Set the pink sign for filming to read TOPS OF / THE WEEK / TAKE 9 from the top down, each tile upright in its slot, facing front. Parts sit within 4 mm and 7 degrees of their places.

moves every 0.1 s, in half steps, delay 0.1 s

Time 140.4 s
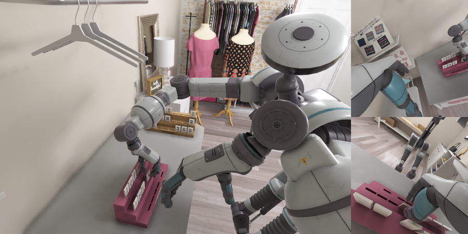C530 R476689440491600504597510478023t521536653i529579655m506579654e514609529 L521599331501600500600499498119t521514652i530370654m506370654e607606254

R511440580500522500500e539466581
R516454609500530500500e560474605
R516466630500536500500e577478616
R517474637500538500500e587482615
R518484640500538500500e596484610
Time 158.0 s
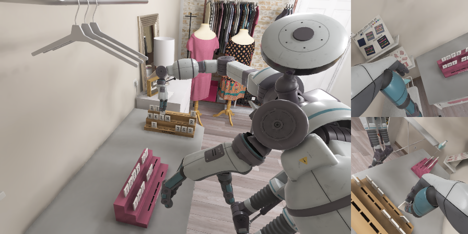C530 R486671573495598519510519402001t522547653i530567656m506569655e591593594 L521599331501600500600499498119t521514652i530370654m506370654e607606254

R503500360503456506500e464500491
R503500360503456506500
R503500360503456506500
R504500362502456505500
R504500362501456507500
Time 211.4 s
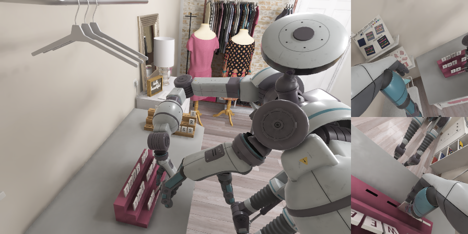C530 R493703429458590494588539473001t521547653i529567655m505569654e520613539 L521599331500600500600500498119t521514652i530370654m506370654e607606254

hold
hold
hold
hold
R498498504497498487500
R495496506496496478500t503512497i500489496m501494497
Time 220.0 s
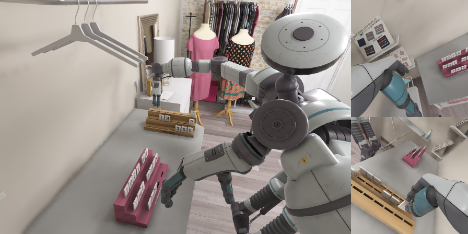C530 R475672594501599516488516402001t522548653i530570655m506570655e579594590 L521599331501600500600499498119t521514652i530370654m506370654e607606254

R517492367505464503500e515494506
R518496361505464503500e510496503
R519496359503462504500e498496499
R520498357503462504500e487500495
R519498359503462504500e481502493
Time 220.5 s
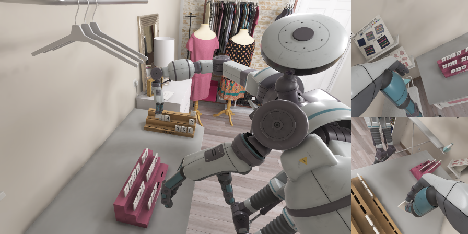C530 R479670560491598520519522404001t522548653i530570655m506570655e582592592 L521599331501600500600499498119t521514652i530370654m506370654e607606254

R519502359502462505500e470502489
R519502359502462505500e464504486
R519502359502462505500e453500482
R518500361502462505500
R521502360502462505500
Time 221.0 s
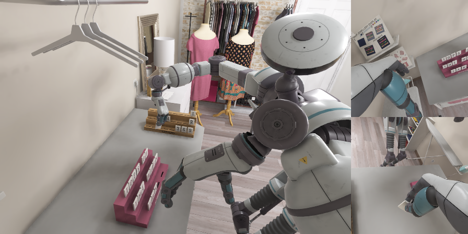C530 R484671524479596519548527417001t522548653i530570655m506570655e574592589 L521599331501600500600499498119t521514652i530370654m506370654e607606254

R518498361501462507500t501514495i499491496m500494497
R520506362499462506500e430502462
R518508361499462506500
R518510361499462506500
R520520362499462506500e415516438
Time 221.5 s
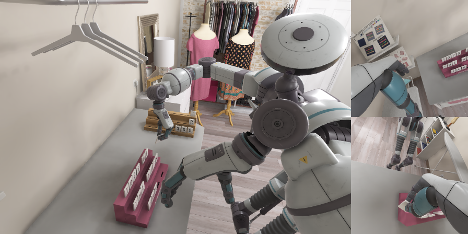C530 R488671488468594511572532438001t521549653i530570654m505569655e557594579 L521599331501600500600499498119t521514652i530370654m506370654e607606254

R518522365498462508500e417514435
R517532367498462508500e418518428
R518546374497464505500e422530424
R515560388497470505500e433536425
R512574407497474505500e446542434
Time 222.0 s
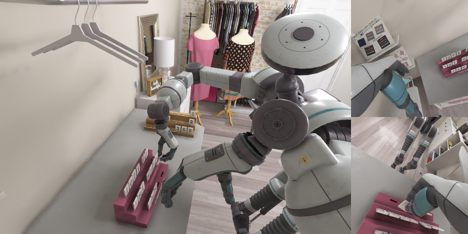C530 R492680453461592499586536464001t521549653i530570654m505569655e535599561 L521599331501600500600499498119t521514652i530370654m506370654e607606254

R509578439498482504500e465542450
R506576467497490501500e483540468
R502560488497496501500
R501546498
R499526502t500513496m501494497
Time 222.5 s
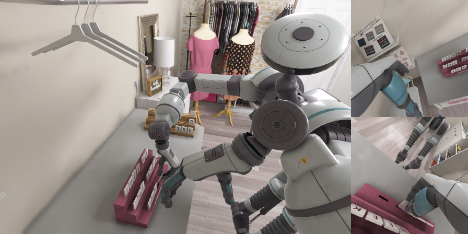C530 R494699441460591493589537474001t521549653i530570654m505569655e526610549 L521599331500600500600500498119t521514652i530370654m506370654e607606254

hold
hold
hold
R502500501501500503500
R502506501502496505500
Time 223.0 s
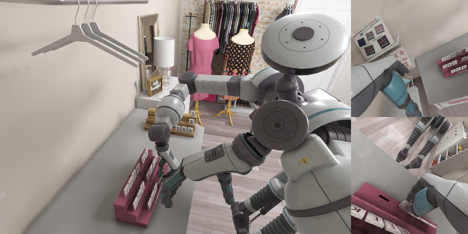C530 R494700441460591493589537474001t521548653i530570654m506569655e526611549 L521599331500600500600500498119t521514652i530370654m506370654e607606254

R503510499502492510500
R503510499503494508500
R503508499
R500506500
R500508500
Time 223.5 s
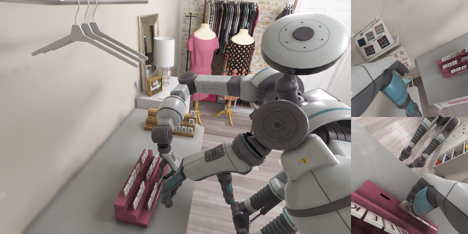C530 R494702441455589493588542478001t521548653i530570654m506569655e526611549 L521599331500600500600500498119t521514652i530370654m506370654e607606254

R500508500
R500508500
R500500500
hold
hold
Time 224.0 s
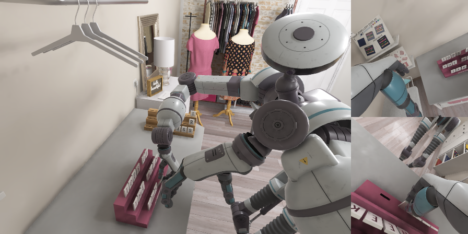C530 R494703441455589493588542478001t521548653i530569654m506570655e526612548 L521599331500600500600500498119t521514652i530370654m506370654e607606254

hold
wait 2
R498498504497498489500
R495498506494496477500
R489496508493496474500
R489498508495496475500
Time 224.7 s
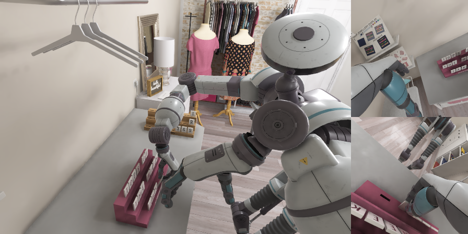C530 R494702441462592490591535478001t521548653i530569654m506570655e526612548 L521599331500600500600500498119t521514652i530370654m506370654e607606254

R484502505498496474500
R479504501503496472500
R477510493511498474500
R480516487520498479500e458500433
R485518485520500488500
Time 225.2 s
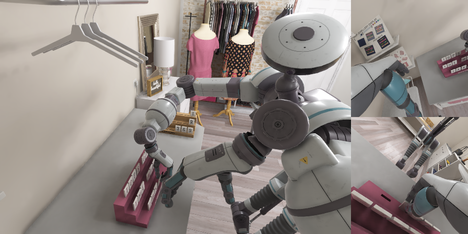C530 R491703442485598490597513481001t521548653i530569654m506569655e522615542 L521599331500600500600500498119t521514652i530370654m506370654e607606254

R490516488516500495500
hold
R497506501
hold
hold
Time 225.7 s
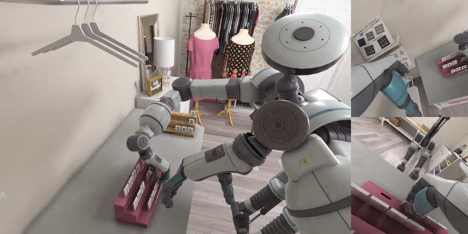C530 R489705440491600501598509482001t521548653i530569654m506569654e517615532 L521599331500600500600500498119t521514652i530370654m506370654e607606254

R497506501t501510497i500494498m500495498
R495506502t500504499i500498499m500498499
Rt500499500i500501500m500501500
hold
Ri500501500m500501500
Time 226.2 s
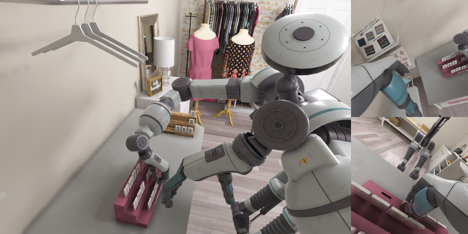C530 R488705440491600501598509482003t521547654i530570654m506570654e517615532 L521599331500600500600500498119t521514652i530370654m506370654e607606254

Rt500500499i500501500m500501500
R501498498t500497500i500503500m500503500
R503492499t500491500i500508500m500508500
R503476499t501490500i500510501m500509500
R504460505500502500500i500507501m500506500
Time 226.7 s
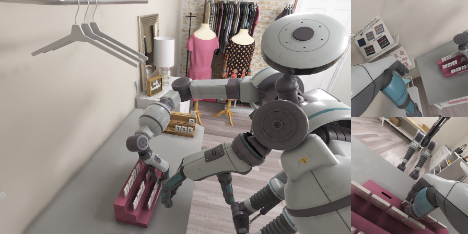C530 R488705440490600501598510482011t520543653i530574654m506574654e517615532 L521599331500600500600500498119t521514652i530370654m506370654e607606254

R513450527500510500500i500502500e514470539
R525452556500520500500t500499500i500499500e534468569
R535462590500532500500e560472601
R543472612500542500500e584478620
R551484628501546498500e603480627
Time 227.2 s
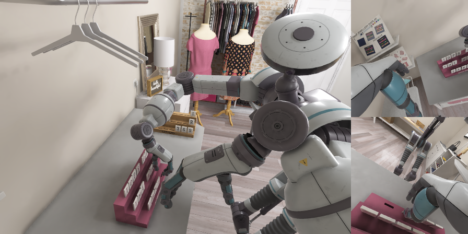C530 R493694450490599502595511470024t521535653i530580655m506580654e524608546 L521599330500600501600500498119t521514652i530370654m506370654e607607254

R554488631501548498500e619480627
R553494633502550501500e632478620
R551496632502550501500e638480607
R551498632501548498500e643478594
R552500635501548498500e648474583
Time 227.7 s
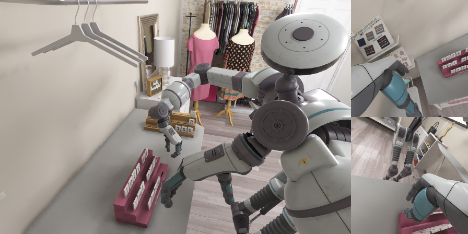C530 R506691484491599507573512433024t521535653i530580655m506580654e555603578 L521599331500600501600500498119t521514652i530370654m506370654e607607254

R552500635503548499500
R551500632503550499500
R551498632502548501500
R550500634502548501500
R551502632500548500500
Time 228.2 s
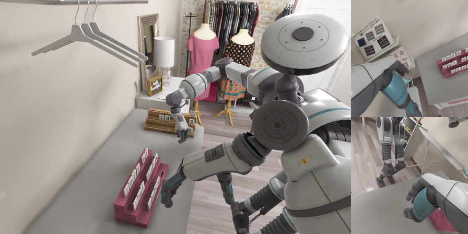C530 R521691522495599512534512407024t521535653i530580655m506580654e602595596 L521599331500600500600500498119t521514652i530370654m506370654e607607254

R549504631501550498500
R549506627503548499500
R545508618503542499500
R538512601503536499500e582482497
R529516583502530501500e561492495
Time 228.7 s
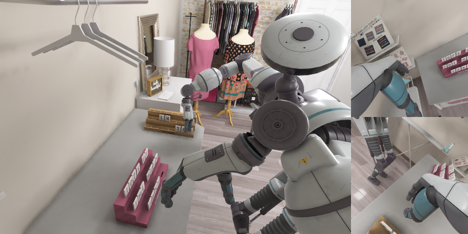C530 R532692551501599513496513401024t521535653i530580655m506580654e626588598 L521599331500600500600500498119t521514652i530370654m506370654e607607254

R521520556502520501500
R512522533500512500500
R506518514
hold
hold
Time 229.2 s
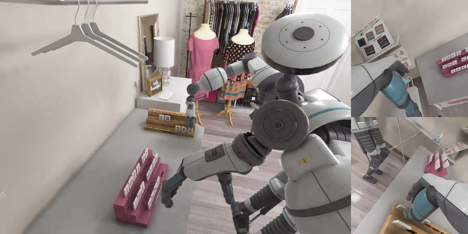C530 R537697565503599513480513403024t521535653i530580655m506580654e635587597 L521599331501600500600500498119t521514652i530370654m506370654e607606254

hold
R502514501t500502500i500498500m500498500
R503528504t500505500i500495500m500495500
R503534506t500505500i500495500
R502530505t500505500i500495500m500495500
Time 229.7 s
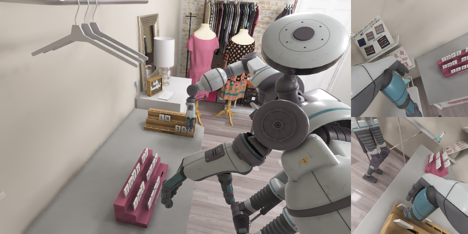C530 R538700565503599513480513403020t521537653i530578655m506578654e634587597 L521599331500600500600500498119t521514652i530370654m506370654e607606254

R501524503t500504500i500495500m500495500
R502516501t500504500i500495500m500495500
R500508500t500504500i500494500m500495500
Rt500505500i500494500m500495500
Rt500502500i500494500m500495500
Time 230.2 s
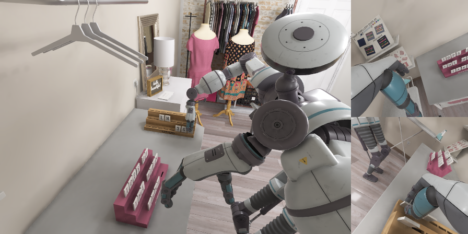C530 R538705566503599513480513403006t522544653i530570655m506570655e631588597 L521599331500600500600500498119t521514652i530370654m506370654e607606254

Rt500503499i500497499m500499499
Rt501509496i500495497m500499498
Rt501516495i500493496m500498498
Rt501515495i499492496m500496498
Rt501513496i499491497
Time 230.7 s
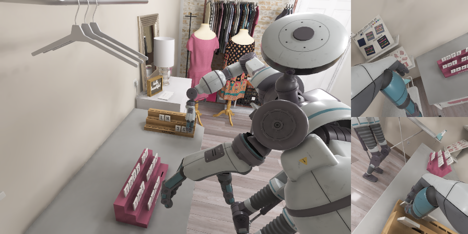C530 R538705566503599513480513403002t522546653i530568655m506569654e631588597 L521599331501600500600500498119t521514652i530370654m506370654e607606254

R500498500
R500492500
R500488500i500490496
R500482500
R499478497
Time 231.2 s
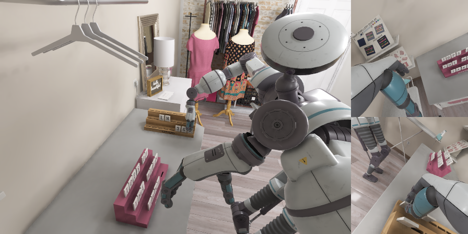C530 R538704566503599513480513403002t521546653i530568655m505569654e632588597 L521599331500600500600500498119t521514652i530370654m506370654e607606254

R499468497
R497462492502498501500
R489462469504488502500
R479466440504476502500
R469476412506464501500
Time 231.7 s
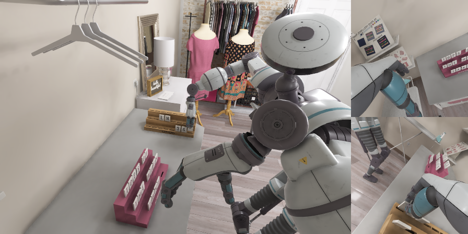C530 R537696563502599514483514403001t521546653i530567654m505569654e634586597 L521599331500600500600500498119t521514652i530370654m506370654e607606254

R461484392507456504500
R455492378508450506500
R455494373508448506500
R454498371508446506500
R455500369505446507500e370530482
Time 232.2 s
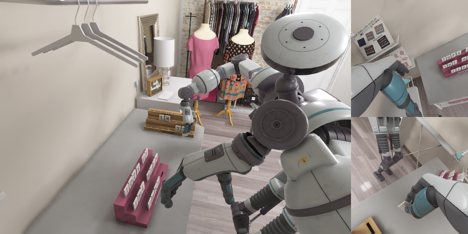C530 R527692536491598519521521404001t521546653i530567654m505569654e614591598 L521599331501600500600499498119t521514652i530370654m506370654e607606254

R452500370504446509500e366522476
R452498371503446511500
R456502372502444510500
R456502372502444510500
R455504373501446512500e368524437
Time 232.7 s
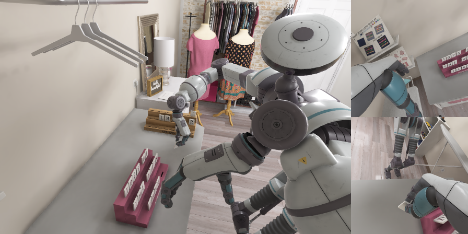C530 R514691502474595515561528426001t521546653i530567654m505569654e580599590 L521599331501600500600499498119t521514652i530370654m506370654e607606254

R454504375499448511500e371520427
R455506382499450511500e385518427
R459512391497452510500e398520427
R465516410497460510500e420516436
R473522430496470507500
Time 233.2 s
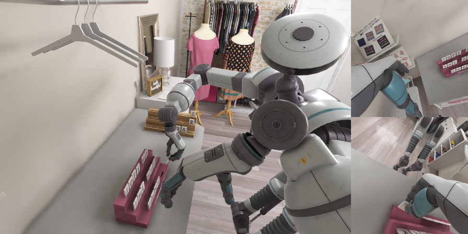C530 R502693471462593500585535461001t521546653i530567654m505569654e548604572 L521599331501600500600499498119t521514652i530370654m506370654e607606254

R485530459498482504500
R495534484499492502500
R501522498
R501508503
hold
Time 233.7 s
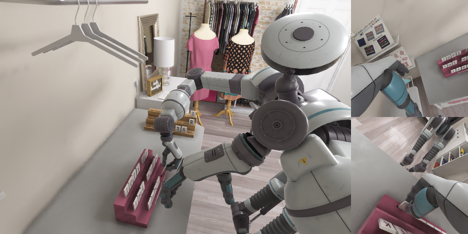C530 R498700460460591493589537474001t521546653i530567654m505569654e540609564 L521599331501600500600499498119t521514652i530370654m506370654e607606254

hold
hold
R502504501500502504500
R504510500499502511500
R505510498500502509500
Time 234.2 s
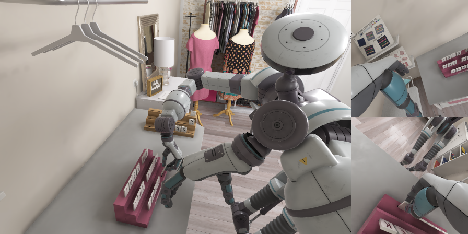C530 R498700461458590493588539473001t521546653i530567654m505569654e540609565 L521599331501600500600499498119t521514652i530370654m506370654e607606254

R503508499
R498506499
R498508499
R500508500
R502508501
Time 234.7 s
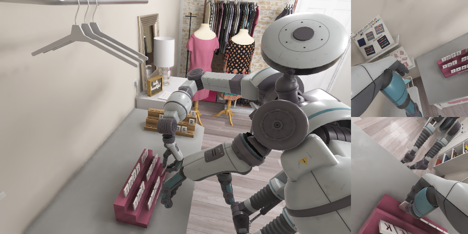C530 R499702460455589493587542473001t521546653i530567654m505569654e541610565 L521599331501600500600500498119t521514652i530370654m506370654e607606254

R500508500
R500500500
hold
hold
hold
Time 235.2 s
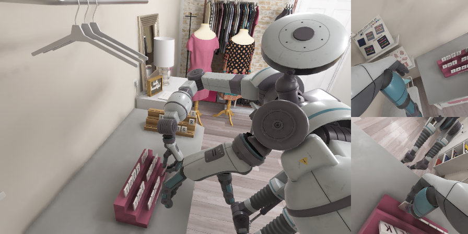C530 R499703460455589493587542473001t521546653i530567654m505569654e541610565 L521599331501600500600499498119t521514652i530370654m506370654e607606254

hold
hold
R496498503498498490500
R493496505496496478500
R492496507493496474500
R490498506493496474500
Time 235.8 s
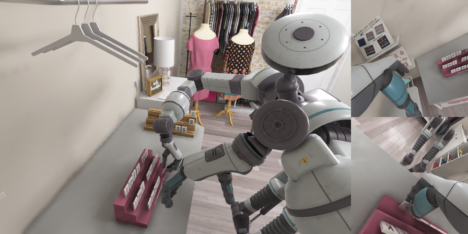C530 R498702461464593491591533474001t521546653i530567654m505569654e540611564 L521599331500600500600500498119t521514652i530370654m506370654e607606254

R486500506498496474500t502512496m501495497
R479502502503496472500
R477508493511496474500
R480514487519498481500e444502438
R485518485520500488500
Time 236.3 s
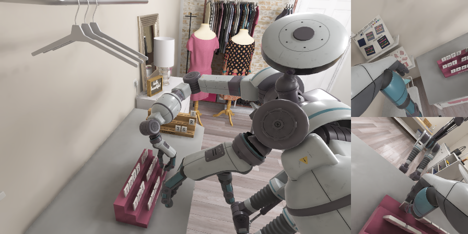C530 R495703461486599492597512477001t521546653i530567654m506569654e534613557 L521599331500600500600500498119t521514652i530370654m506370654e607606254

R489516490516500495500
R496510495510500498500
hold
hold
R499506502
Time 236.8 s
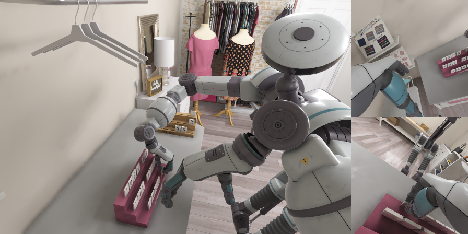C530 R494705460490600502597510478001t521546653i530567654m506568653e527613549 L521599331500600500600500498119t521514652i530370654m506370654e607606254

Rt502510497i499494498m500497499
R497506501t501503499i500498499m500499499
R496506503t500499500i500501500m500501500
hold
Ri500501500m500501500
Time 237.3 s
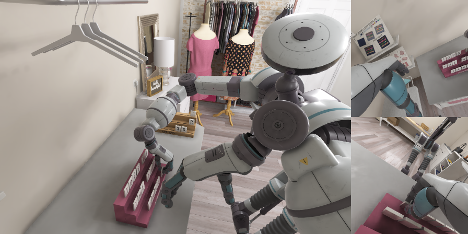C530 R493706460490600502597510478004t521544653i530568654m506569653e527613549 L521599331500600500600500498119t521514652i530370654m506370654e607606254

Rt500499500i500501500m500501500
R500498500t500497500i500503500m500504500
R500496500t500493500i500510500m500507501
R500492500t500490500i500512500m500510501
R503478499t500489500i500513500m500511500
R505458498t500491500i500509500m500510500
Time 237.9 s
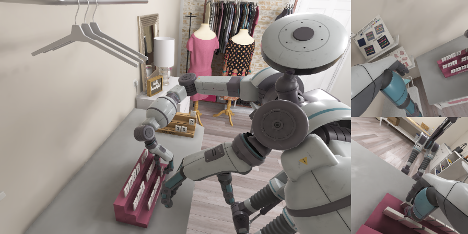C530 R493705460490599502597510478019t521538653i530577654m506577654e527613549 L521599331500600500600500498119t521514652i530370654m506370654e607606254

R507438499e503468513
R509422500e503460515
R510404498e503452515
R508388497498502499500e505450516
R511376497499506497500e508444520
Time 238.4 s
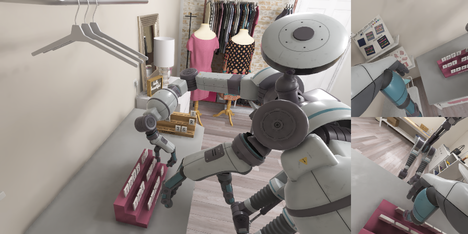C530 R495688460490599502597511478037t521529653i530586654m506587654e528605552 L521599331501600500600499498119t521514652i530370654m506370654e607606254

R521374495501514498500e511446522
R541384490501530498500e524450533
R561402486501546498500e538458544
R576442483499556497500e550476555
R582478481498560499500e554492553
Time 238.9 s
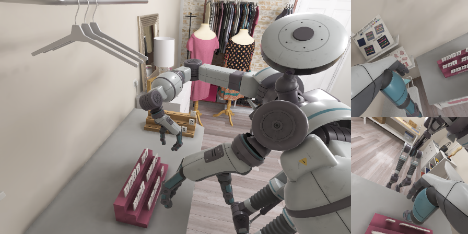C530 R503659458490599504591511459037t521529653i530586654m506587654e533591560 L521599331501600500600499498119t521514652i530370654m506370654e607606254

R574500482499556497500e549502545
R560500484497546496500e544500541
R545500487496534498500
R531500491498524499500
R516500495498514499500
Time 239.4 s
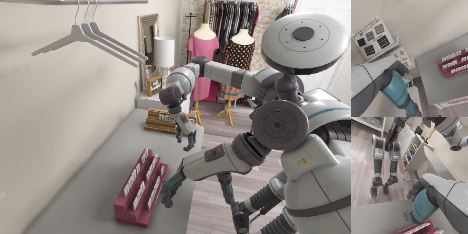C530 R520655454493599507565510425037t521529653i530586654m506587654e544590570 L521599331501600500600499498119t521514652i530370654m506370654e607607254

hold
hold
hold
hold
hold
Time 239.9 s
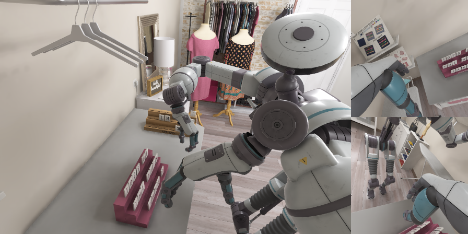C530 R522655453494600507560510421037t521529653i530586654m506587654e546590572 L521599331501600500600499498119t521514652i530370654m506370654e607606254

R502500501
hold
hold
hold
hold
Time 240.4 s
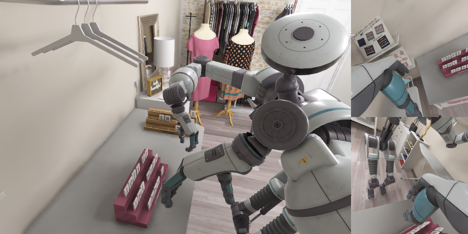C530 R522655453494600507560510421037t521529653i530586654m506587654e546590572 L521599331500600500600500498119t521514652i530370654m506370654e607606254

hold
hold
hold
hold
hold
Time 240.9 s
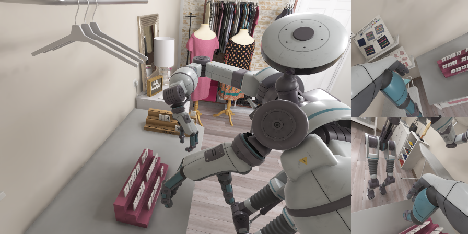C530 R522655453494600507560509421037t521529653i530586654m506587654e546590572 L521599331500600500600500498119t521514652i530370654m506370654e607606254

done
